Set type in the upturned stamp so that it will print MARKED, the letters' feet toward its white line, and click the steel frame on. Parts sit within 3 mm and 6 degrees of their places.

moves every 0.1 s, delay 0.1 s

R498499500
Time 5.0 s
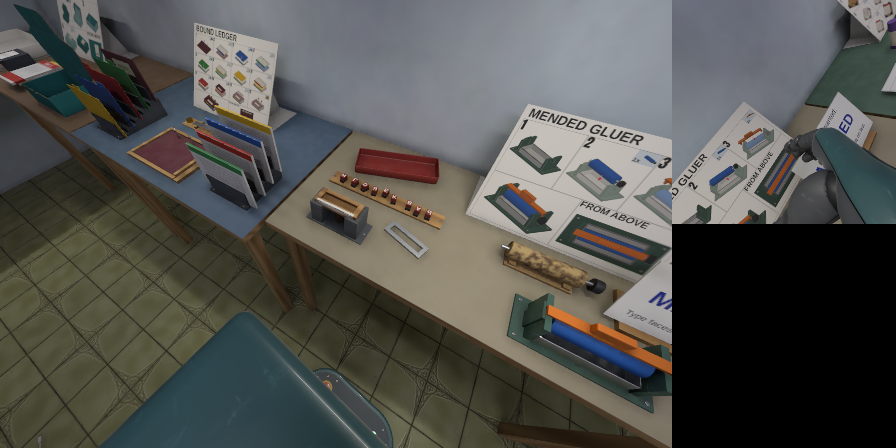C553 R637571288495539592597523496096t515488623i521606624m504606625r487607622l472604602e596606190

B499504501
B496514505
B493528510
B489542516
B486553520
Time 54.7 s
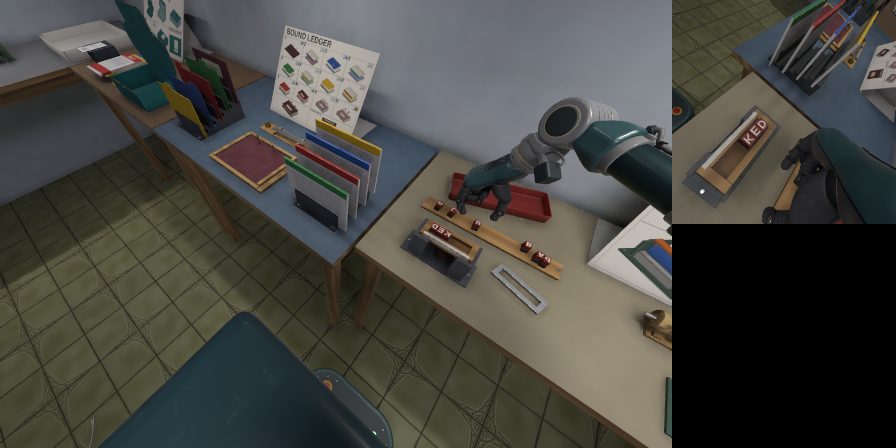C553 R581608341517596478428528564030t515516624i515578626m506543574r490540566l478539559e604550256

R516506506506542509500
R515508505507541512500
R515509505508541514500e513509475
R515512503508540516500e512509474
R515514503509539519500e511511473
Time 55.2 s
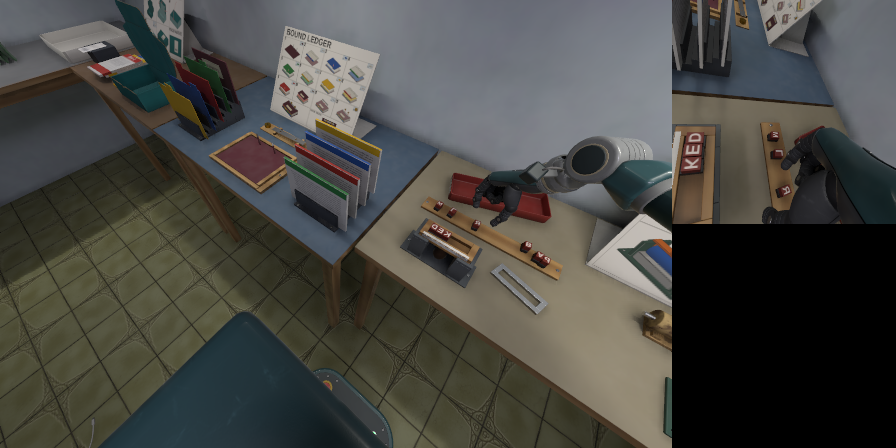C553 R589613344480598492495507600030t515516624i515578626m506543574r490540566l478539559e611554243

R514516503510538521500
R514519503511536523500
R514521503511531522500
R513525503507521515500
R511521504504510507500
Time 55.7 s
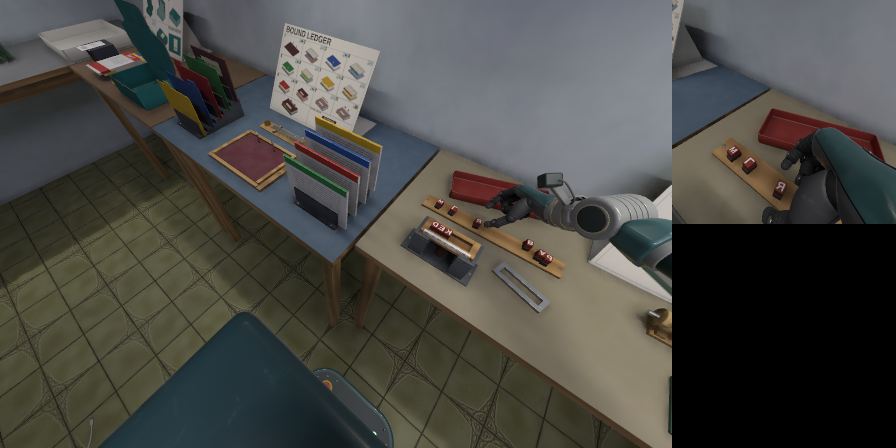C553 R596620347452584525547500588030t515516624i515578626m506543574r490540566l478539559e614561233

R505512503501504502500
hold
R498499500500500500500
hold
hold
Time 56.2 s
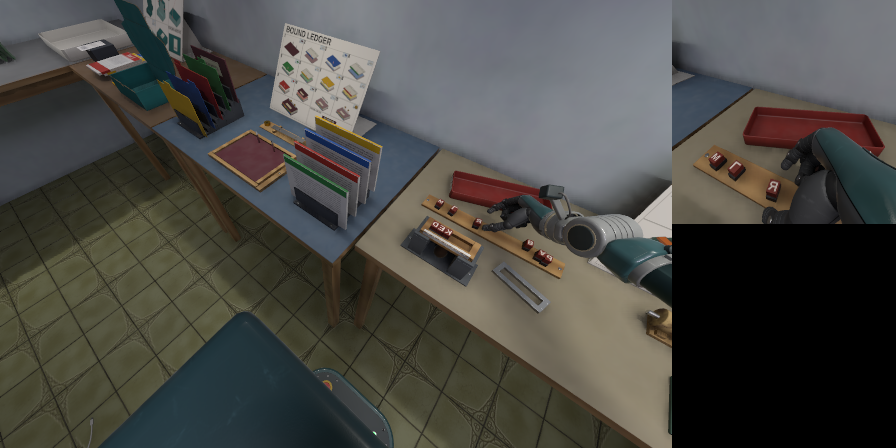C553 R598624349450582530551500586030t515516624i515578626m506543574r490540566l478539559e614563233

R496506506500499499500t500504500i500496500
R494514511t500505500i500495500
R494518510
R497516504t500504500i500495500
R499510500t500504500i500495500
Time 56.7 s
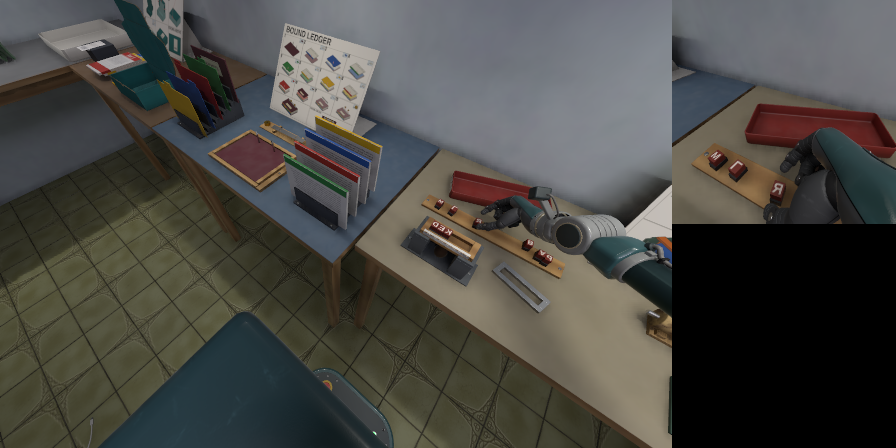C553 R597630352451582529550500586023t515520624i516573626m506543574r490540566l478539559e612567237

R498505499i499495500
Rt499504500i499495500
R498500500t500504500i500495500
Ri500494500
Rt500504500i500494500
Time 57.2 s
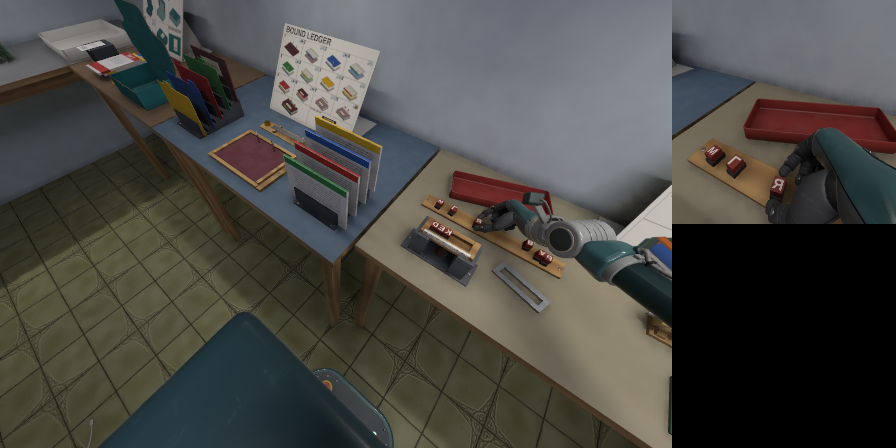C553 R597632352451582529551500586013t515526624i515565626m506543574r490540566l478539559e611568238

Rt500504500i501494500
R498497500t500504500i501494500
R498485500t500504500i501494500
R498470499t500503499i500495498
R497456498499502500500t501510497i502490496m500500498r500500498l500501498e506473493
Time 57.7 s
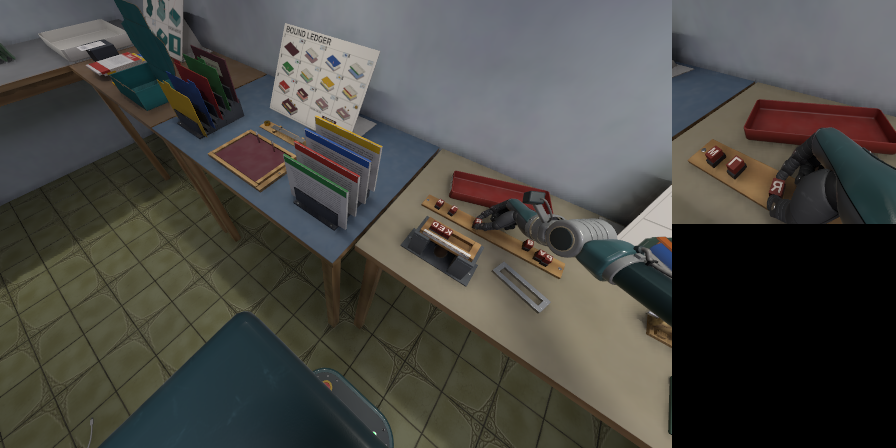C553 R597628352451582529551500586008t515529625i516560627m506543574r490540566l478539559e612565237

R493450495498504501500t502517495i503484493m500500497r500500497l501500497e506468491
R483451487498505501500t502518495l501501497
R472460478498504501500i502484494m500500497r500500497l501501498
R463476470498504501500m500500497r500500497l501500498
R458489466499505501500m500500497l500500498
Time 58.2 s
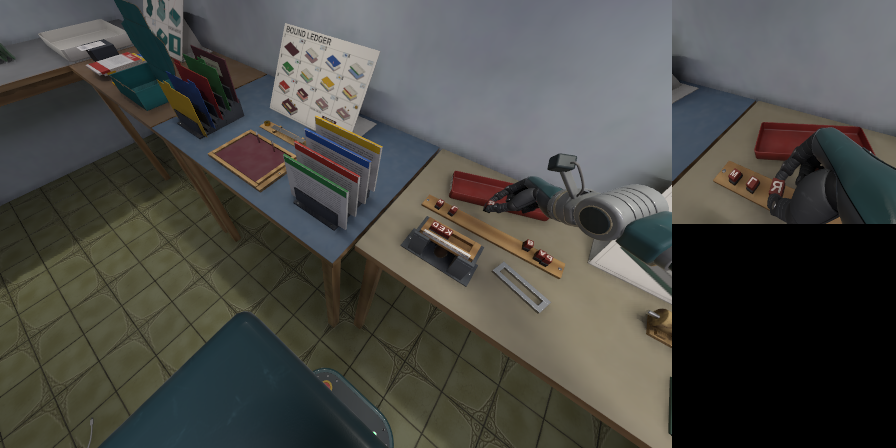C553 R589606345452582530556502582006t515530624i516558625m506543570r490540562l479540556e616552229

R456499465499505502500m500500497r500500497l500500498
R458503466498504502500e503505484
R465507472498503501500m500500497r500500497l500501498
R474510480
R486508490m500500497r500501498l500501498
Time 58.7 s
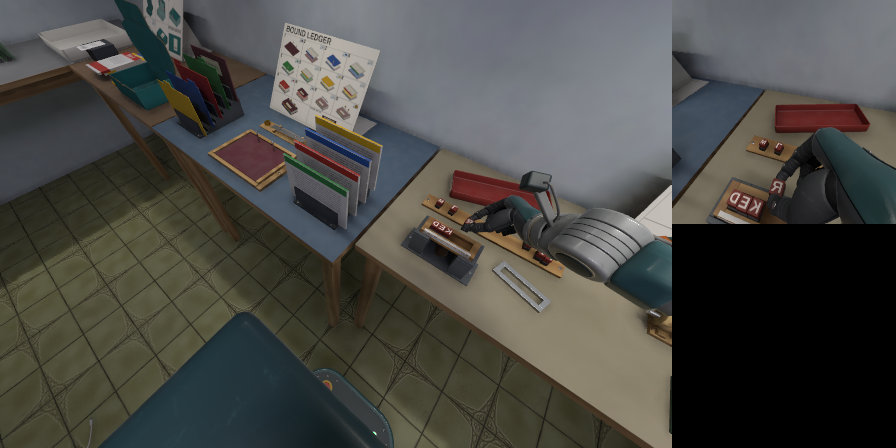C553 R570606330453582533563505578006t515530624i516558625m506544566r491540559l479541553e617555222

hold
R498500499
Rm500501498r499501499l500501499
R498500500
R499502501499501501500
R500505501498502503500r500502499
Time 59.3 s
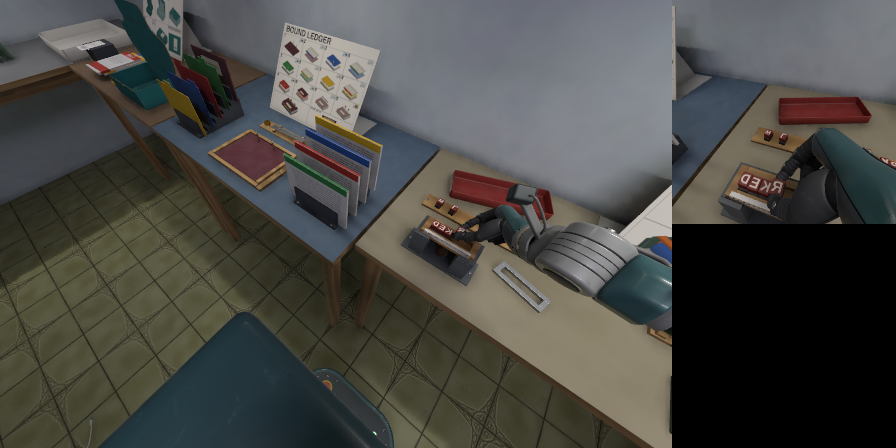C553 R568608328453582532563506578006t515530624i516558625m506545563r490542556l478542551e617556222

R500506501497503504500
R500505502497502503500
R500505502
R500505503
R499505502500501500500
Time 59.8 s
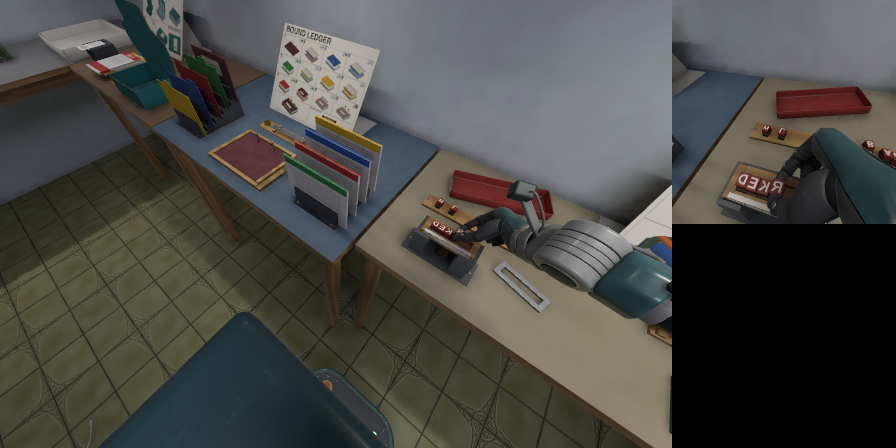C553 R569611329450581531565511575006t515530624i516558625m506545563r490543556l478542551e617557223

R500504502
R499505501501500499500
R498504500503500498500
R496504499504500497500e500503498
R496504499504500496500e500504498
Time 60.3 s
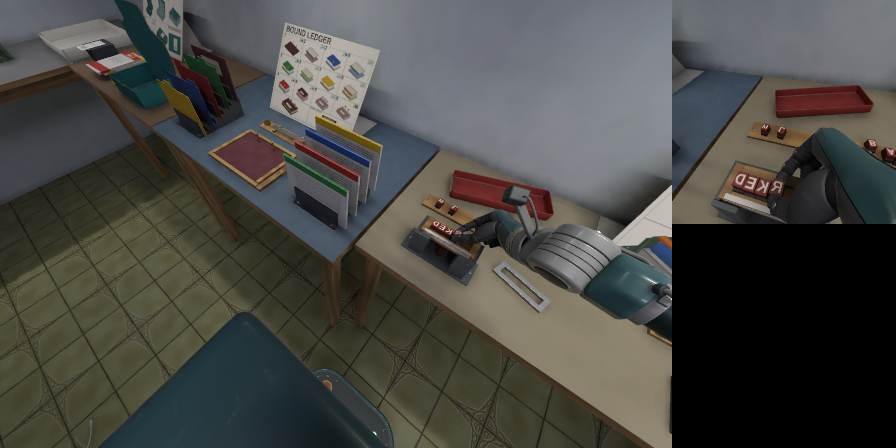C553 R569613329451581533565508575006t515530624i516558625m506545563r490543556l478542551e617559223

R496503500503500497500
hold
hold
Ri502486495
Rt501508498i501493498
R498500500t500499500i500501500
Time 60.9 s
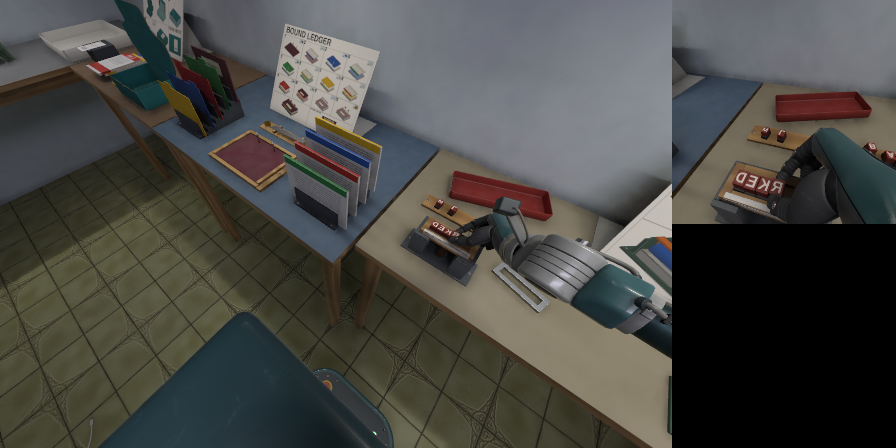C553 R569614330454581536566504575007t515530624i516558625m506545563r490543556l478542551e616561223

hold
R499499500t500499500i500502500
Rt500499500i500502500
R499498500t500497500i499504500
R498496500t500491500i499513500m500500502r500499502l500500502
